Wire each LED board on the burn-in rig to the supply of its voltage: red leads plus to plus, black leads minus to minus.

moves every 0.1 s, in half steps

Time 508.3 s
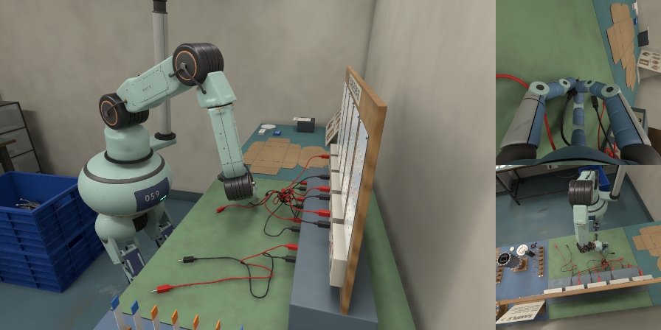C523 R494632479507556583588458521003t500488645i502501641m489507645e465515441

R500516500t499523485i489494492m525475474
R500512500
R500508500t499518490i492496495m522483482
Rt500506497i497499498m507493495
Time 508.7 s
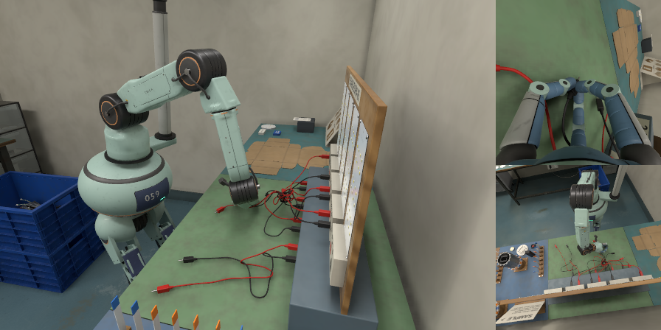C523 R494635479501556583587458527003t500488645i502501641m489507646e466518441

Rt500499500i501501500m499500500
Rt500497500i503501500m497501500
Rt500497500i503502501m497501500
hold
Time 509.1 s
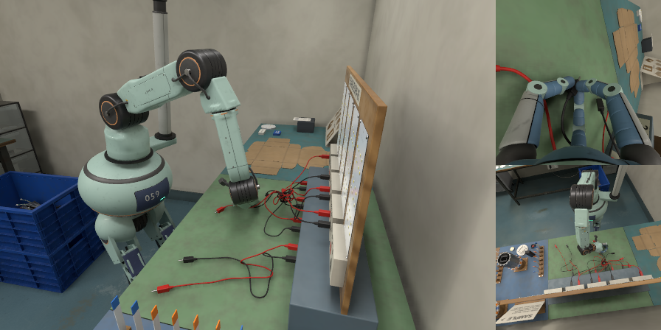C523 R494635479502556583587458527009t500484646i504503641m487509646e466518441

hold
Ri501500500
hold
R500496500
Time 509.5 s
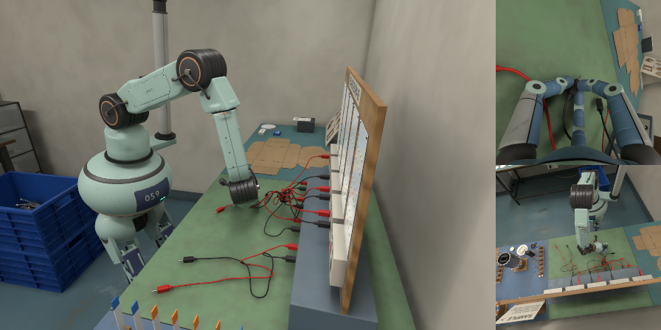C523 R494635479502556583587458527011t500483646i506503642m486509646e466518441

R501492498
R500484494
R500478487
R500484489
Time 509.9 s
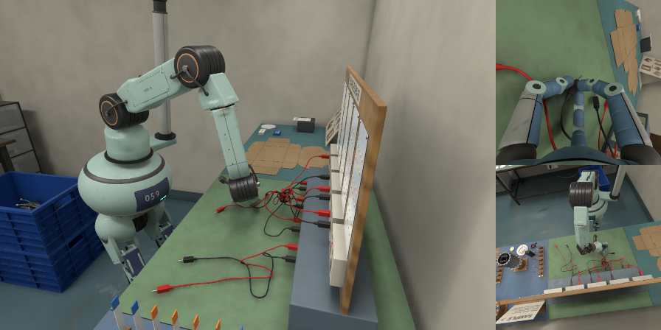C523 R494632477502556582587458527011t500483646i506503642m485509646e465515441

hold
hold
hold
hold
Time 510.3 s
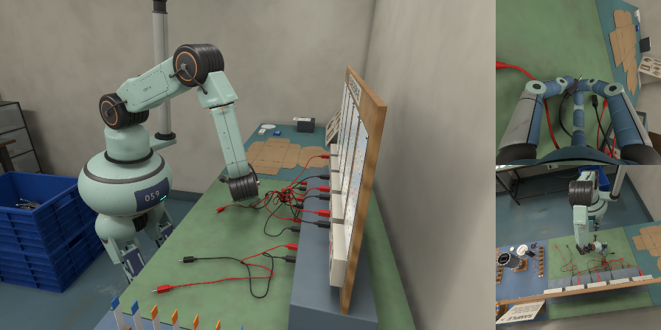C523 R494632477502556583587458527011t500483646i506503642m485509646e464515440

Ri505503502
Rt500499500i507504503m499500500
Ri508505503
Rt500498501i506504503
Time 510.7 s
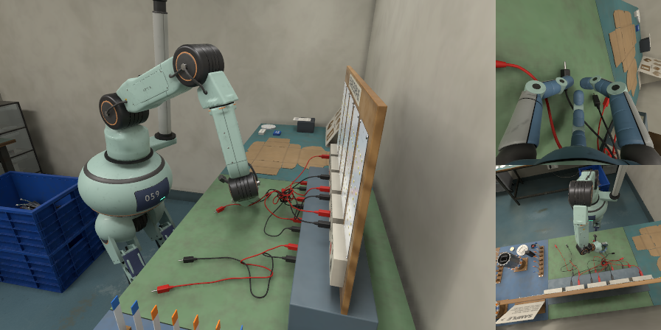C523 R494632477502556583587458527016t500483646i511506644m485509646e465515440

Ri504503502
R500496500500504500500i503502502m499500501
R496490499500520500500
R493482495502532501500
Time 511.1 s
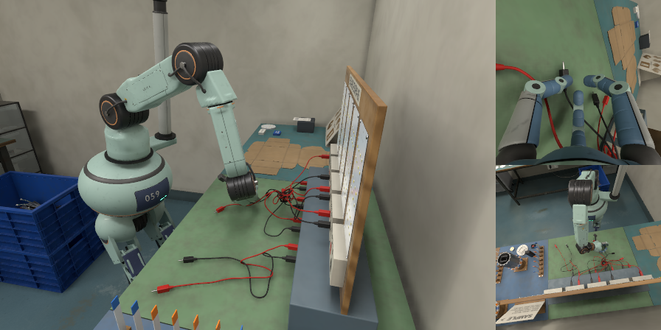C523 R494631477507556582588458521021t500481647i516509647m484510647e463513440

R493472491504536500500i501500500
R494466487504538500500
R494462481503538499500
R497462473503536499500
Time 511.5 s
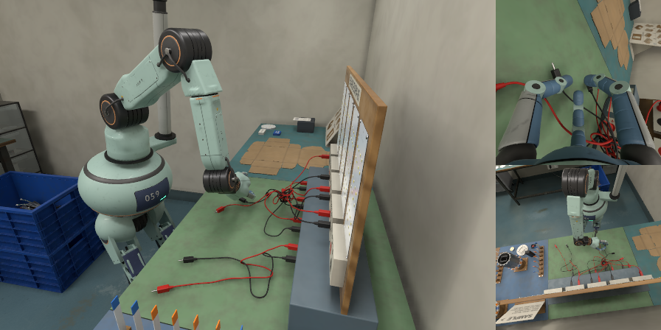C523 R493623474530554578591458494022t500481647i516509647m484509647e456505437

R499462468504536500500
R503464463504538500500
R506470462503538497500
R508474460503536497500
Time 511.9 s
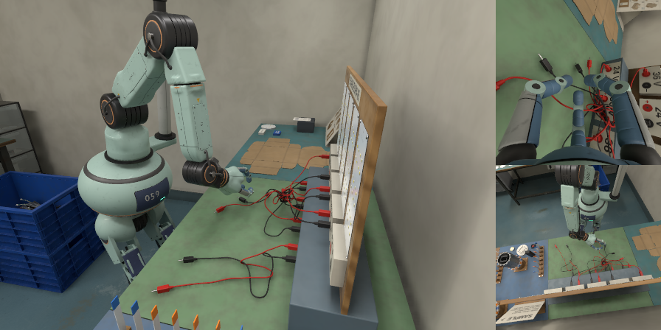C523 R494616466552552568585457468022t500481647i517509647m484509647e449498436

R511476459503536499500
R514478458501538498500
R515482459501538496500
R518484458503536497500
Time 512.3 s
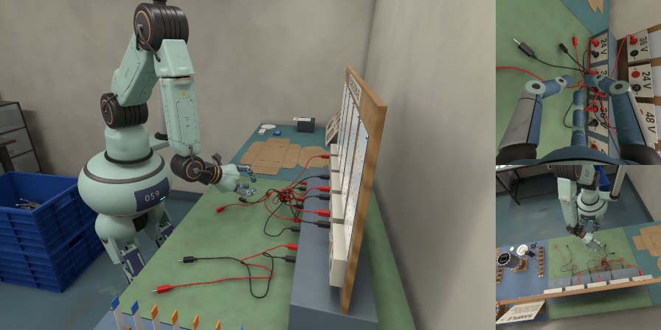C523 R497611457568551553574457448022t500481647i517509647m484509647e444493435

R522486459503536497500
R526488460501538496500
R527492461501538498500
R529496464501538498500
